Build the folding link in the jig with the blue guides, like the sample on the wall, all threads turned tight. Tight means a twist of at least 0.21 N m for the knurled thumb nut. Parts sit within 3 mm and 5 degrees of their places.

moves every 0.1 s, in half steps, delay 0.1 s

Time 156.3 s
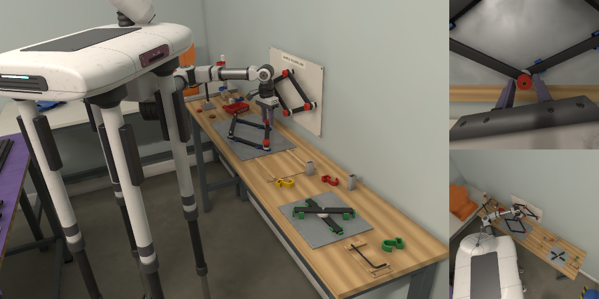C528 R534670632500600500431500572037e445612654

R500500500499390502500
R500498500500390500500e497502501
R498498499500390500500
R498500499497390501500
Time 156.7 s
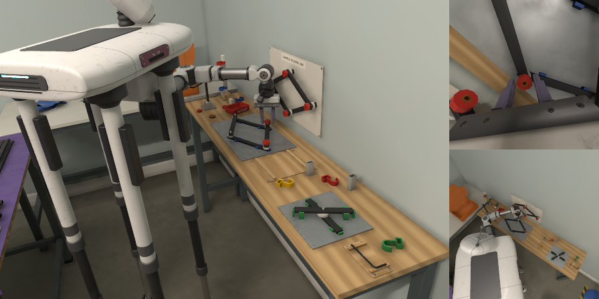C528 R534670632500600500400500500037e445612654

R500500500497390501500
R500500500499390502500e499504502
R500498500499390502500
R500498500500388500500
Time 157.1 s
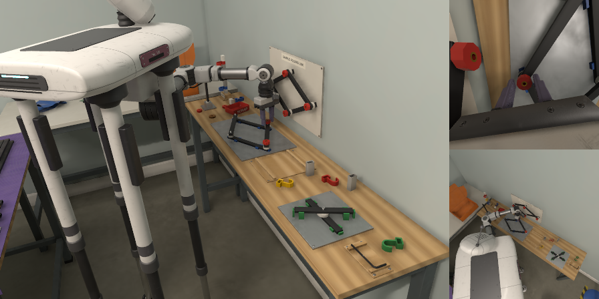C528 R534670632500600500431500428037e445612654

R500498500500388500500
R500500500497398501500
R500500500497436501500
R500500500500476500500
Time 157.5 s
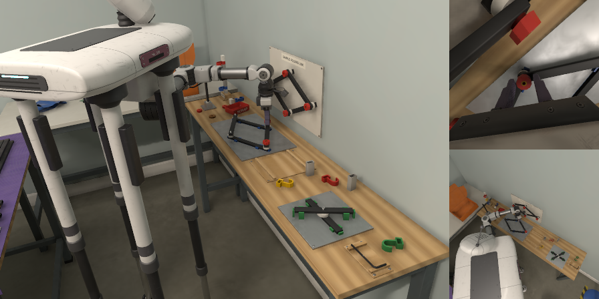C528 R534670632500600500500500400037e445612654

hold
hold
R500500500500500500463
hold
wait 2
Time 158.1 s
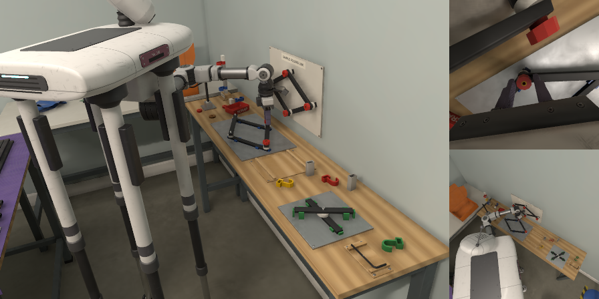C528 R534670632500600500504500400037e445612654

hold
hold
R500500500500508500500
R500500500500546500500
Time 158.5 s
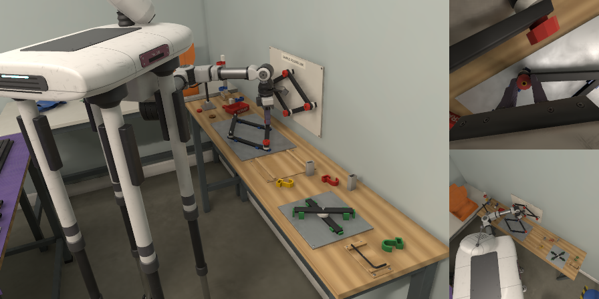C528 R534670632500600500504500400027e445611654

R500500500501586498500
R500500500501606498500e502508501
R500500500501610498500
R502500501501612498500
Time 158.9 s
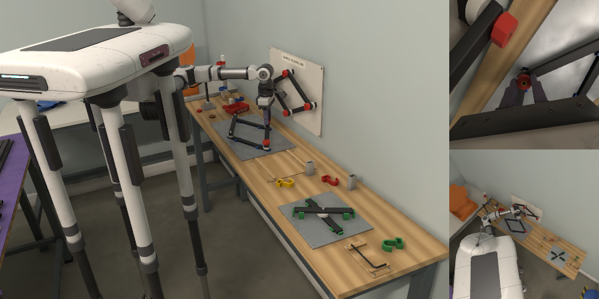C528 R534670632500600500445500417027e445612654

R502500501501612498500
R502500501501612498500
R502502501502612496500
R502502501502612496500
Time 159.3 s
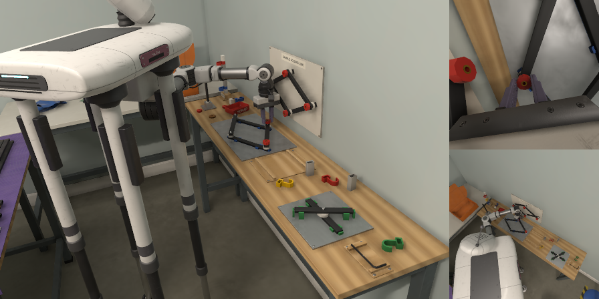C528 R533670632499600499401499484027e445612654

R502502501502612496500
R502502501502610496500
R502502501502610496500
R502502501502612496500
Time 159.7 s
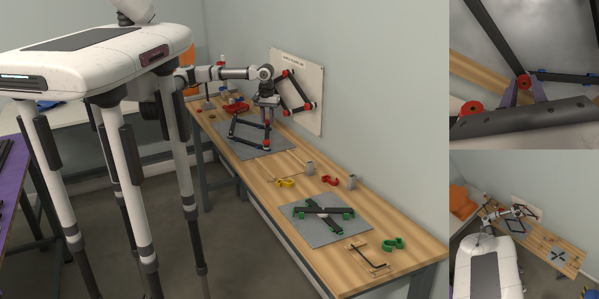C528 R533670632499600500420499561027e446611654

R502502501500612496500
R502502501500612496500e495510502
R503502499499604497500
R503502499499566497500
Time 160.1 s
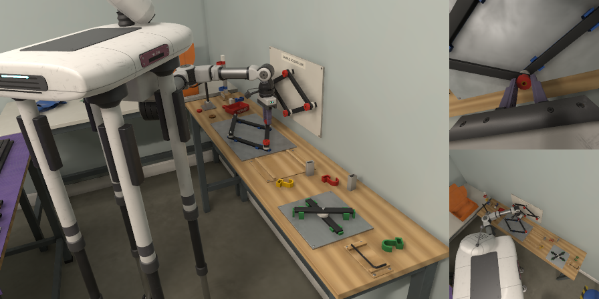C528 R533670632499600500490499599027e446612654

R503502499499526497500
hold
hold
R501502498499496497510
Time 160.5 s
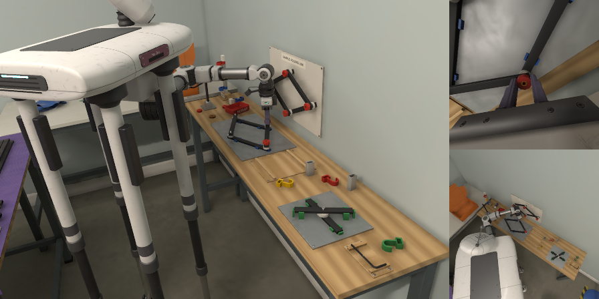C528 R533670632499600500510500599027e446612654

R501500498499484497500
R503500499498448499500
R503500499498412499500
R503500499498394499500
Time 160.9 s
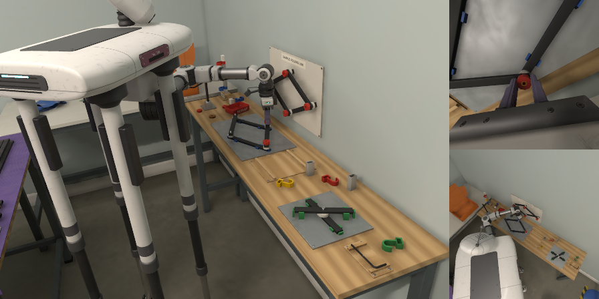C528 R534670632499600500485500599032e446612654

R500500500498390499500e497506501
R499500502497390501500
R500500500497390501500
R500500500499388502500
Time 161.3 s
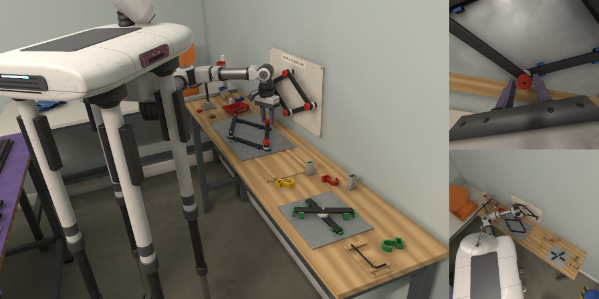C528 R534670632500600500418500557037e445612654

R498500499499388502500e497502501
R500500500499390502500
R500500500500390500500
R500500500500390500500
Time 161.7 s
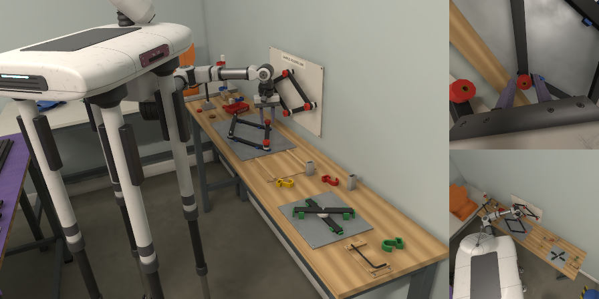C528 R534670632500600500402500480037e445612654

R500500500497390501500e497506501
R500500500497390501500
R500500500499390502500
R500500500499390502500
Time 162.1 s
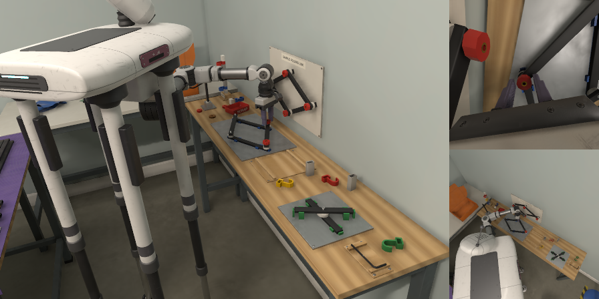C528 R534670632500600500447500415037e445612654

R500500500500396500500e497502501
R500500500500434500500
R500500500
hold
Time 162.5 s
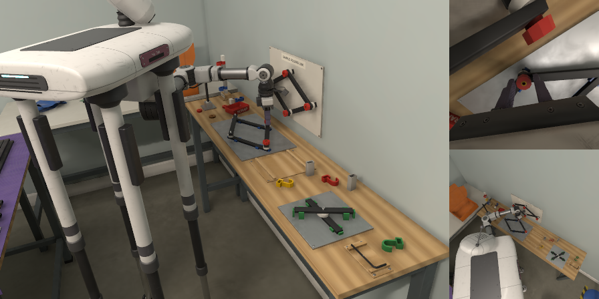C528 R534670632500600500504500400037e445612654

R500500500500500500500
hold
hold
R500500500500500500463
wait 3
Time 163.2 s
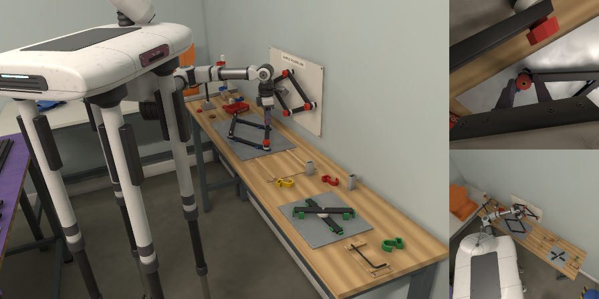C528 R534670632500600500504500400029e445612654

hold
hold
R500500500500508500500
R500500500500546500500
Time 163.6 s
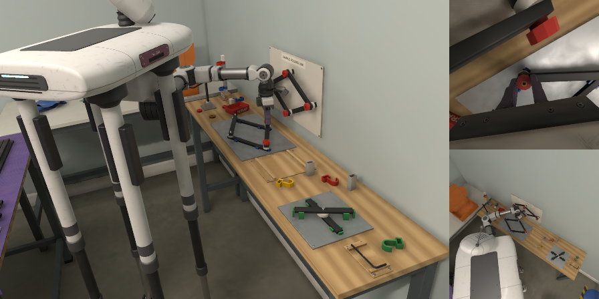C528 R534670632500600500502500400027e445612654

R500500500501586498500
R500500500501606498500
R500500500501612498500
R500500500501612498500
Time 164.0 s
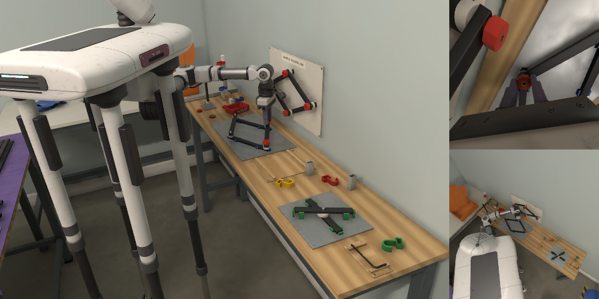C528 R534670632500600500436500423027e445612654

R500500500501612498500
R502502501501612498500
R502502501501612498500
R502502501499610497500e497510501
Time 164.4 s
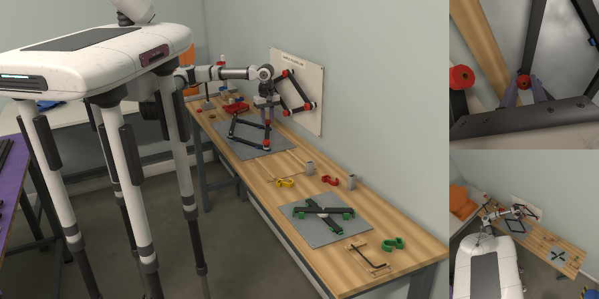C528 R533670632499600500400499494027e446611654

R502502501500610496500
R502502501500612496500
R502502501500612496500
R502502501500612496500
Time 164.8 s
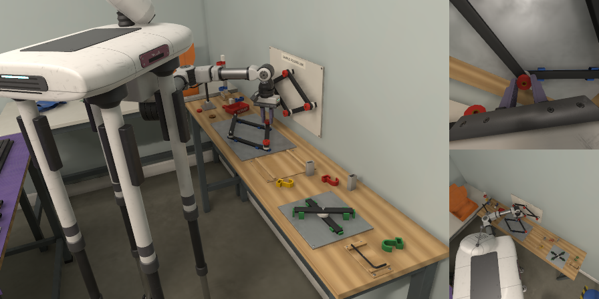C528 R533670632499600500427499569027e446612654

R502502501500612496500
R503502499500612496500
R503502499499604497500
R503502499499566497500
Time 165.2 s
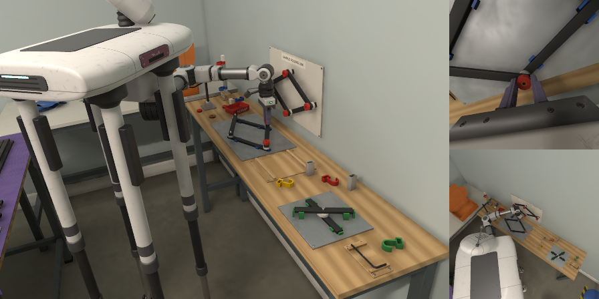C528 R533670632499600500499500600027e446612654

hold
R503502499499504497500
hold
hold
